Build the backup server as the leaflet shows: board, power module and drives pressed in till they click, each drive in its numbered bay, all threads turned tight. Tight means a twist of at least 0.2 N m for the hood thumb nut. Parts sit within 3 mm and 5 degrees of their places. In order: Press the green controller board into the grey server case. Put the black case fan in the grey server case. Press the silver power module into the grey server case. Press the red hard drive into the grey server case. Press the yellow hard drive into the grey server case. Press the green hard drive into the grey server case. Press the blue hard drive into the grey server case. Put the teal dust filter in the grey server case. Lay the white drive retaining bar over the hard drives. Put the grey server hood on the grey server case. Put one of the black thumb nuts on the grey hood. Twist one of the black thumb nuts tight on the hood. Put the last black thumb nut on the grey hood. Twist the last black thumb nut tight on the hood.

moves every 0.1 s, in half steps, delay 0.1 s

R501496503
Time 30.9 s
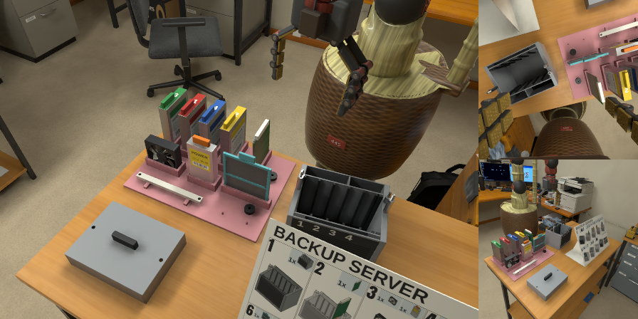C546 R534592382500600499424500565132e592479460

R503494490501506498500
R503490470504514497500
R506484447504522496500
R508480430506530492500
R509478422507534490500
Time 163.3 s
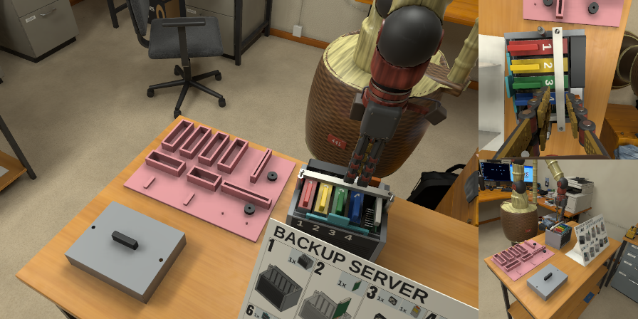C546 R561623367500600498533502594024e591487442

R406478487502504501500
R395502486502504501500
R393512487
R394514488500502500500
R396512489499504502500
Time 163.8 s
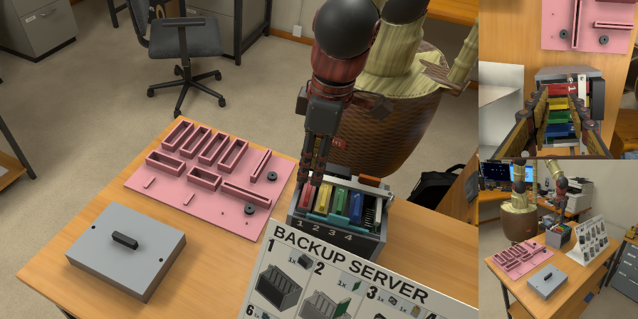C546 R535621363501600499535501594030e581489438

R395512491
R395514491499504502500
R394514488499504502500
R395514486
R395514486499502502500
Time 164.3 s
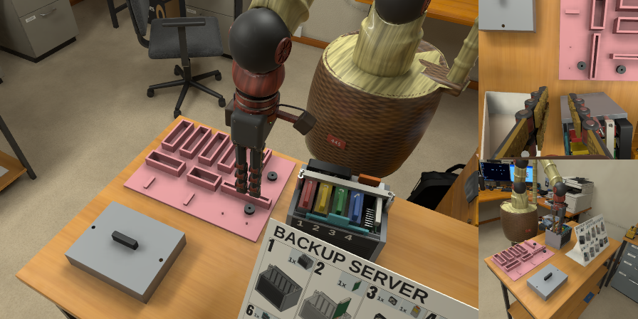C546 R507624359501600499538501592030e565498429

R394514488499504502500
R394514488
R396516489498504504500
R396514489
R396514489501504503500
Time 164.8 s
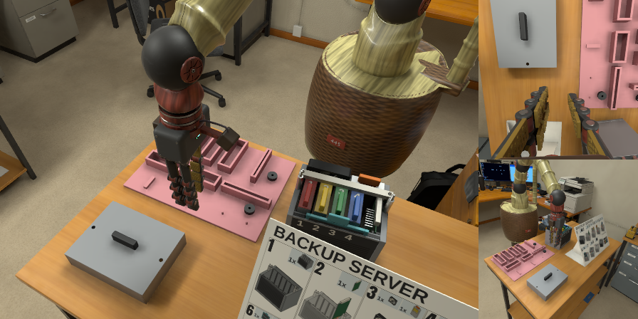C546 R479629355501600499541501591030e548511422

R395514486
R398518485499502502500
R403532488498504504500
R416548490
R441568493
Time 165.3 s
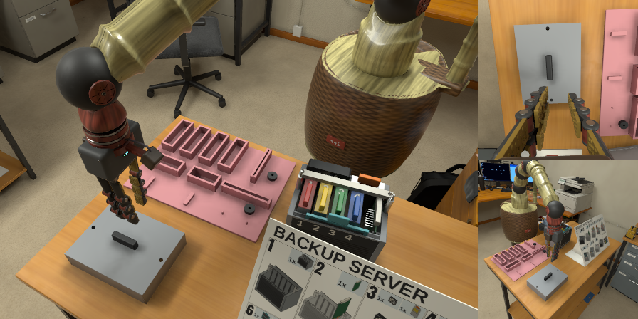C546 R451635351501600499544500590030e530531417

R466578497
R489568499
R500548500
R504522500
hold
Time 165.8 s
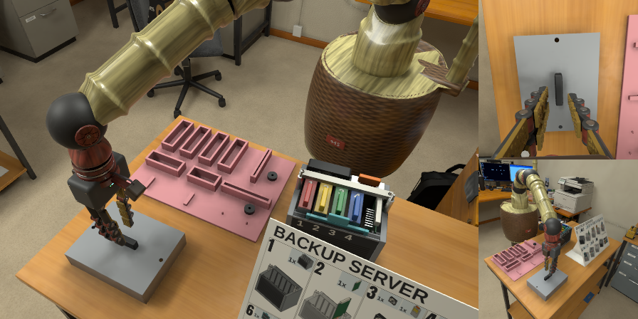C546 R444652350500600499544501590030e523547413

hold
hold
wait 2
R505496503
R506496501
hold
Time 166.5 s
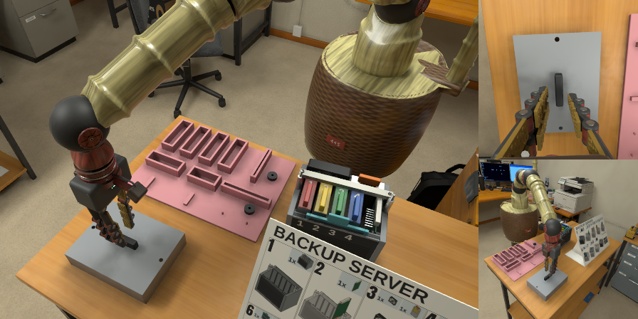C546 R444653350499600499544501590030e523547413

hold
hold
R503510504500502500500
R504524504
R504532504
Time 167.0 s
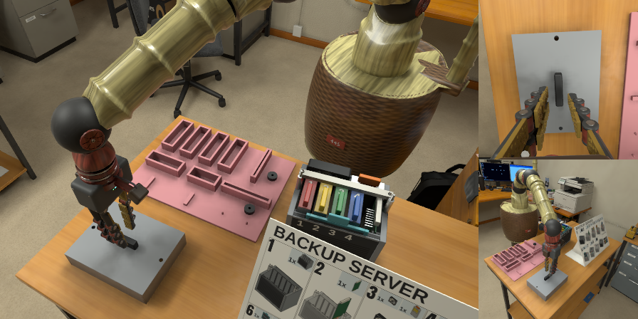C546 R445655350500600499544501590030e523548413

R502530501
R502526501
R504522502
R504512502
hold
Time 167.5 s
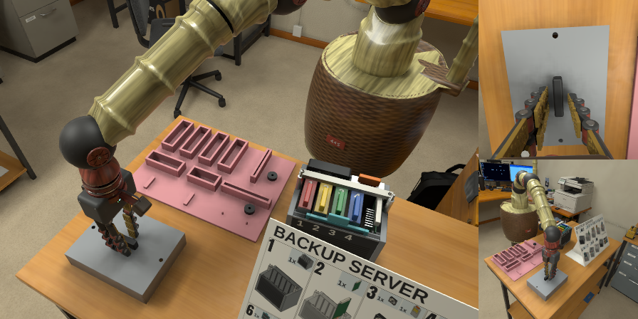C546 R445663350500600499544501590030e522553412

R504494502
R504494502500500500470
hold
hold
hold
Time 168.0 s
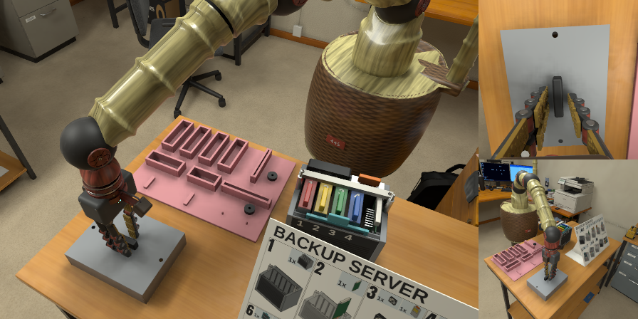C546 R445663350500600499544501590030e522553412

hold
hold
hold
hold
hold
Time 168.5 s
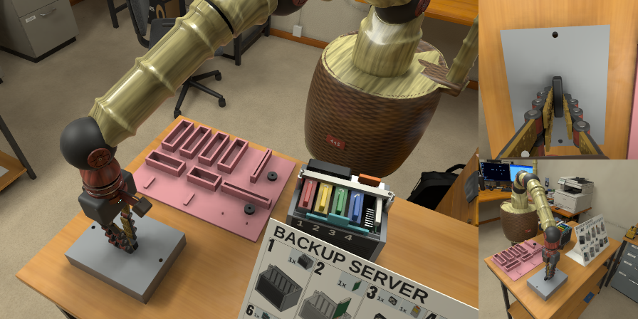C546 R445663350500600499544501590014e522553412

hold
hold
hold
R503484504
R503468504
R505444503
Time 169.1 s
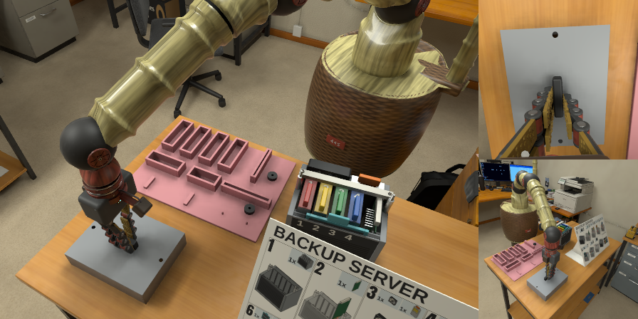C546 R445662350500600499544501590013e522552412

R510426507
R522410515
R535404524
R550406534500498500500
R563416540
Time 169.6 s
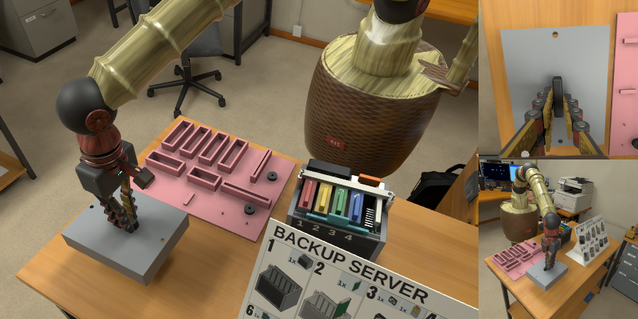C546 R449644353499600499544502590013e527536416

R574432545501498498500
R583444545501496498500
R588452543
R591452541501496498500
R595452538
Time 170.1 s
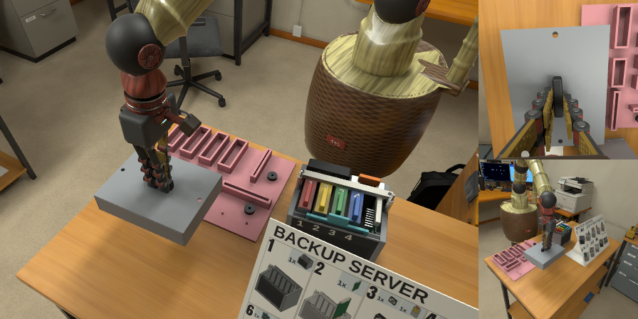C546 R468628365499600498542503591013e543512427

R595452534504498497500
R596454527504496497500
R597454521501496498500
R597454517
R599452511501498498500
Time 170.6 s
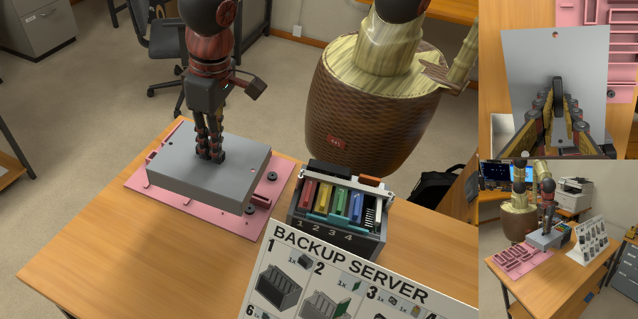C546 R493616373499600498539502592013e561495437

R599454507501496498500
R598454501501496498500
R598454495501496498500
R598452491
R597454485501496498500
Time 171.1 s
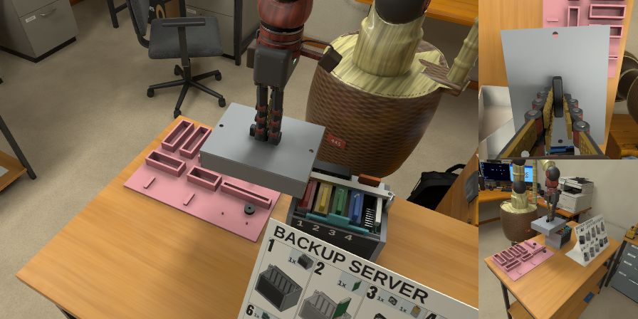C546 R520605374499600499537502593013e579486447

R597456481
R597462474499496497500
R596472472
R589500468499498497500
R579534470501498498500
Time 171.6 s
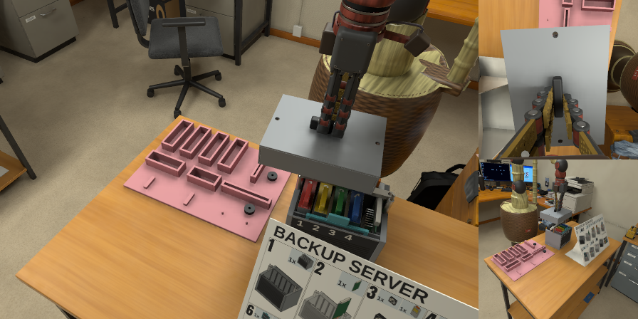C546 R546595368499600499534502594013e591481453

R554564477501498498500
R529576487499498497500
R511566496
R504546502
R502522505
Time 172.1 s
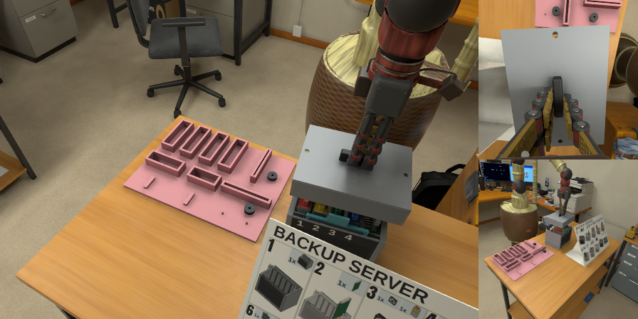C546 R559611362500600499533501594013e591485445

hold
hold
hold
hold
R499496502
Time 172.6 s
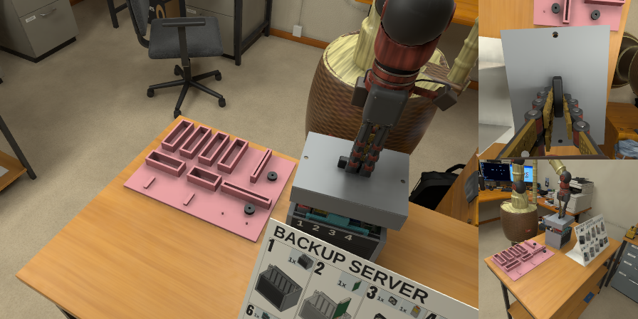C546 R559615362500600499533501594013e591485444

R496496503
hold
hold
hold
R498504504
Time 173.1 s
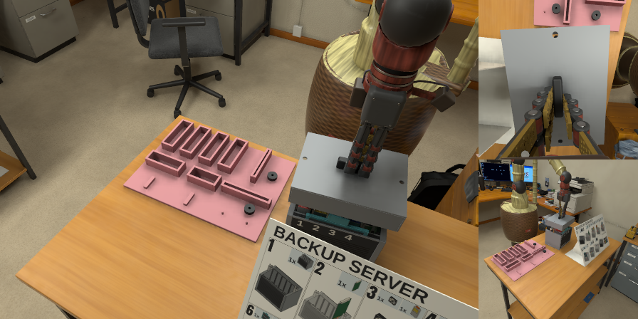C546 R558615362501600499533501594013e591486443

R497512505
R499516506
R500514504
R500512504
R501510503
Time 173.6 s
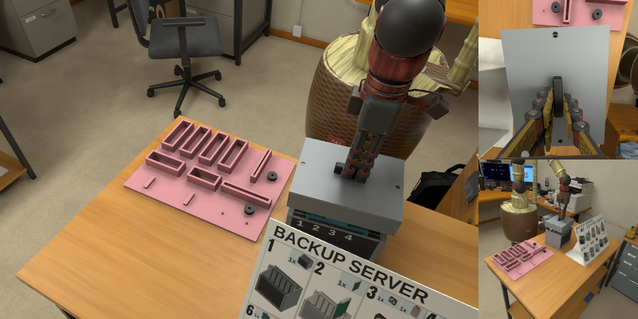C546 R558619362501600499533501594013e590487442

R499504502
R499498502
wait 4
R500494504
hold
hold
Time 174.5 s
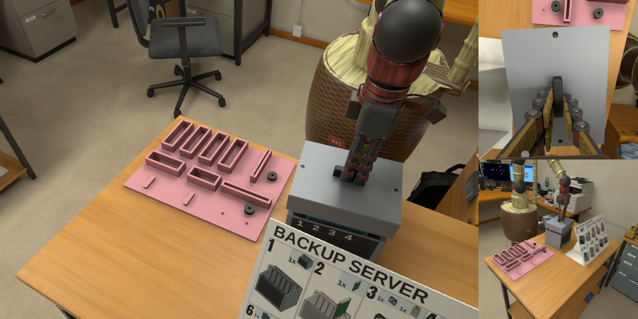C546 R558621362500600499533501594013e589487441

hold
R501506503
R501518503
R500522504
R500516504
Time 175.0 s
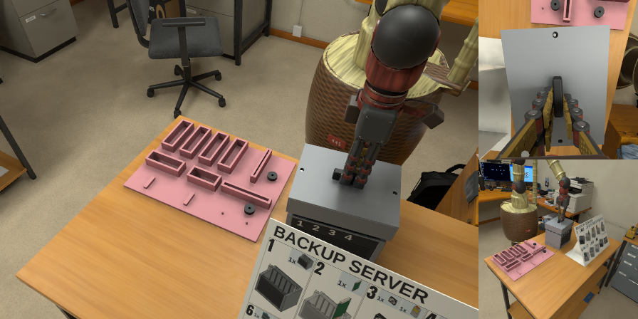C546 R558624363501600499533501594013e589488439

R501512503
R499510502
R498506504
hold
hold
R501500503500500500514
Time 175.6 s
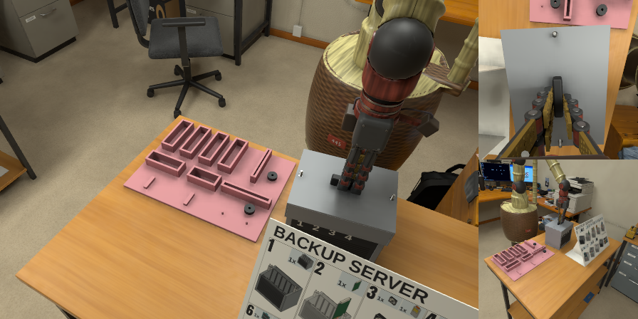C546 R558628363500600499533501594013e588490437

hold
hold
hold
hold
hold
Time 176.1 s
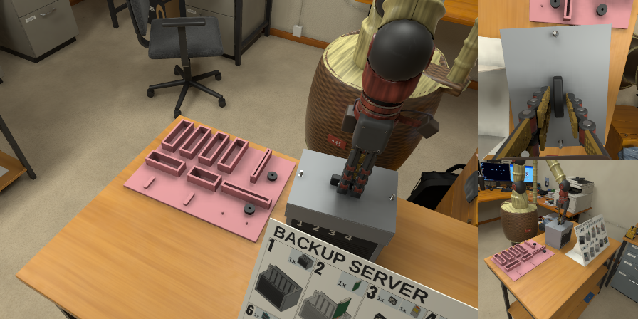C546 R558628362500600499533501594028e588490437

hold
hold
hold
R498470504
R496442504500498500500
R487418509500490500500
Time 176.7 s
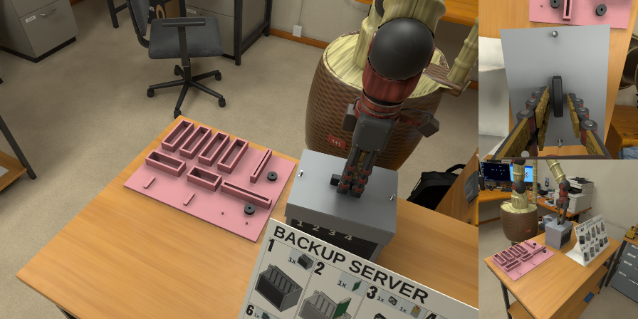C546 R558626363500600499533501594028e588489438

R473414514500480500507
R459436515500470500500
R451468518500464500500
R447496521502462501500
R446508520502460501500
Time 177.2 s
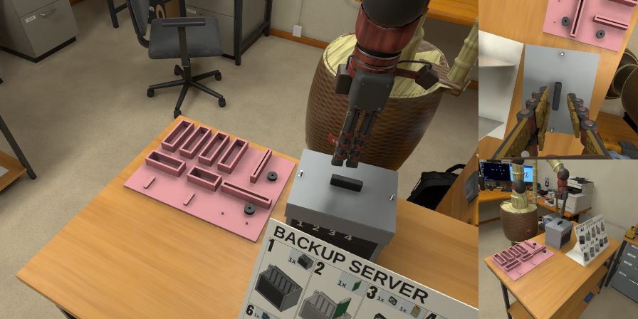C546 R550610366500600498513502599029e589484446

R447516521502460501500
R449522522500462500500
R449526522499462502500
R449526522499462502500
R449526522499462502500
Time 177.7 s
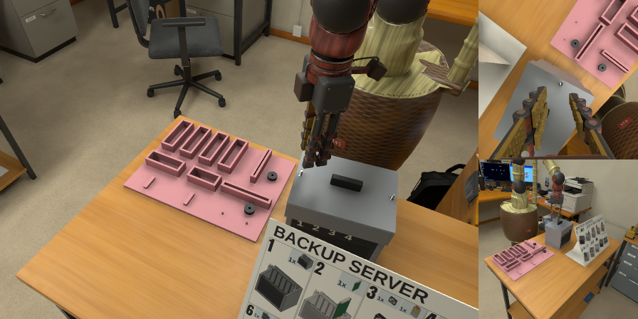C546 R536615370501600499476501597035e583487444

R449530522501462503500
R449534522501462503500
R448538519499462502500
R447550521500462500500
R450564520500462500500
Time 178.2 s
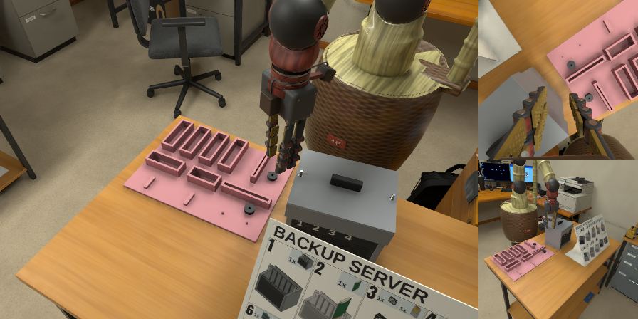C546 R522625375500600499444501583035e574491440

R455580518499466502500
R463592515499472502500
R479598512499482502500
R489594508499490502500
R498574504
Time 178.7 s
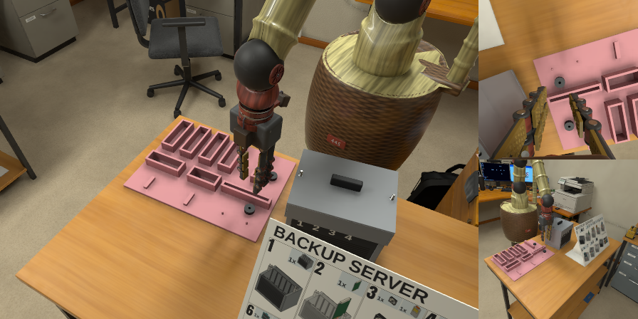C546 R511648379501600499423501564035e561502432

R502550501
R504524502
hold
hold
hold
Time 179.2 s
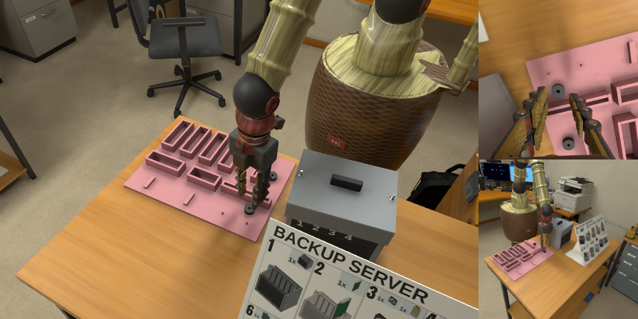C546 R510660379500600499422500562035e556509428

R501516503500504500500
R501534503
R502542501500504500500
R498536499
R501534503
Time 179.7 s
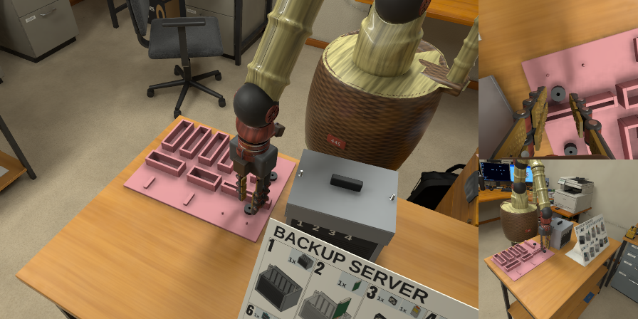C546 R510666379500600499423500564035e554512425

R503528504
R501516503
hold
hold
R501496503499500502465
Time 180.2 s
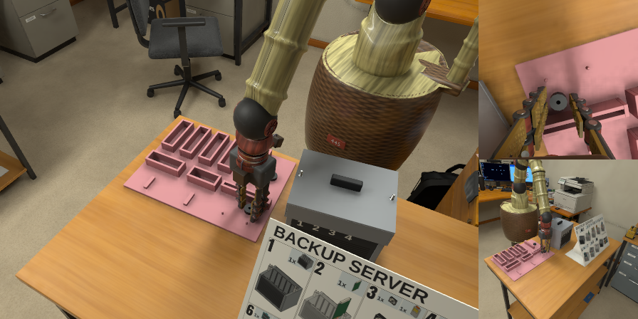C546 R510673379500600499424500564035e551517423

hold
hold
hold
hold
hold
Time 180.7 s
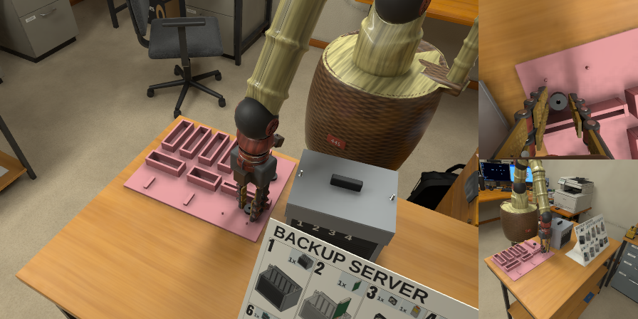C546 R510673379499600499424500564029e552516423

hold
hold
hold
hold
R499484502
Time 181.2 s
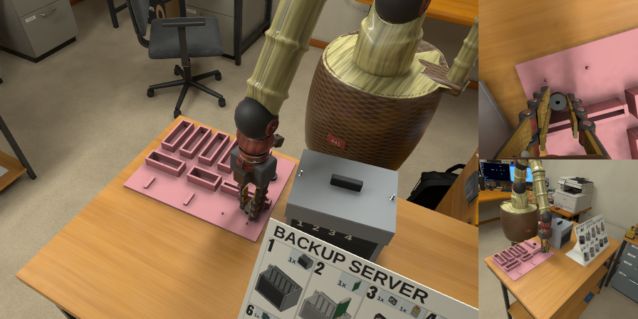C546 R510673379499600499424500564024e552516423

R500468500
R502450501500498500500
R505436503501492498500
R509416500501484498500
R513404497500474500500
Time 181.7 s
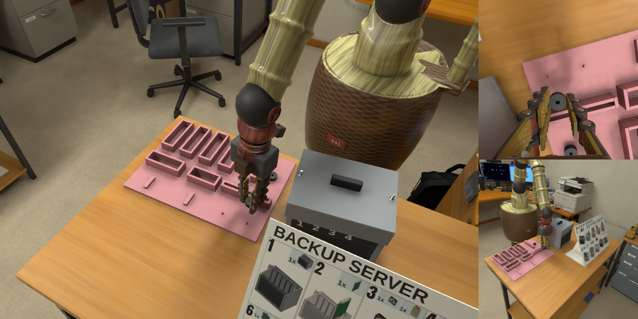C546 R511664379499600499422500562024e555510426

R516408495500466500500
R520420496501464498500
R519432494501462498500
R519440494501460498500
R518448495501462498500
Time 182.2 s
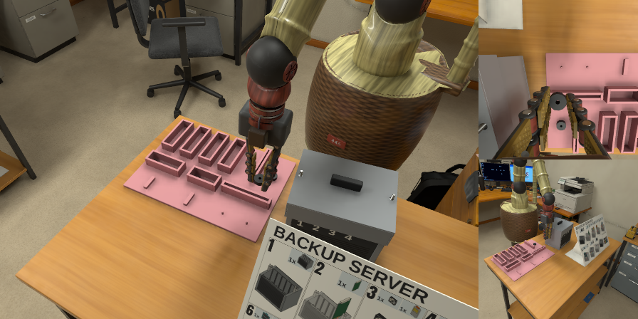C546 R515641377499600499407500537024e566498434

R518450495500462500500
R520454496500462500500
R520454496500462500500
R520454496501462498500
R518452495500462500500
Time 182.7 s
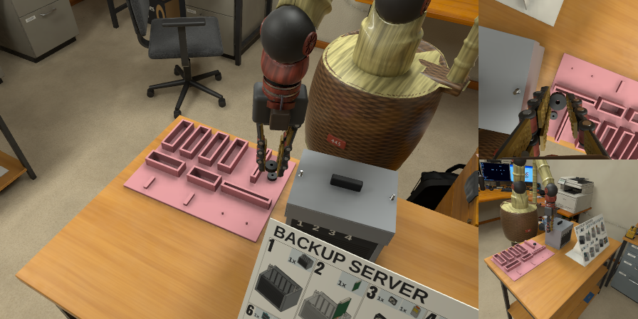C546 R521629376499600499400499501024e573492439

R518454495500462500500
R520454496500462500500
R520454496501462498500
R518454495501462498500
R518454495500462500500
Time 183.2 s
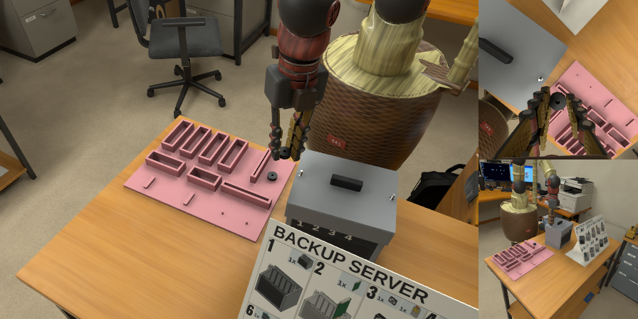C546 R526617374499600499406499466024e579488444

R520454496500462500500
R520454496500462500500
R518454495501462498500
R518460495499462497500
R518472495498462499500
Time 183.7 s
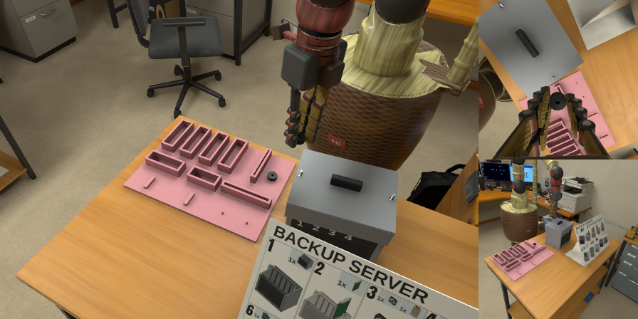C546 R531605372499600499424499435024e584484448

R517498497500466500500
R516524499500472500500
R509540500500482500500
R502540501
R501524503
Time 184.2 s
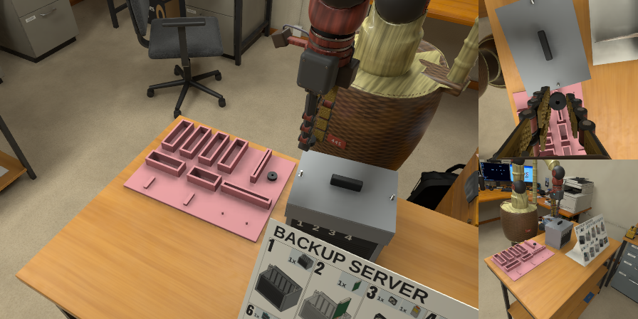C546 R535607370500600499445499416024e585485447

R500506504
hold
hold
R499520502
R499542502
